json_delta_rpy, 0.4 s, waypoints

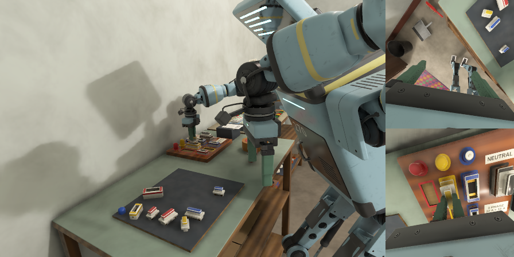R 503 -517 83, 0 0 -100, -57 -82 0, 14. L 345 259 267, 0 0 -100, 0 -100 0, 110. Base. Camera 488 774 539, 1 -95 -30, -100 2 -9

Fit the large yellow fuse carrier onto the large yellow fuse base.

{"right": {"position": {"x": -0.6, "y": 0.1, "z": -8.4}, "grip": 0.00}, "left": {"position": {"x": -0.1, "y": 0.0, "z": 0.0}}, "base": {"forward": -0.2, "left": -0.1, "turn_left": 0.0}}
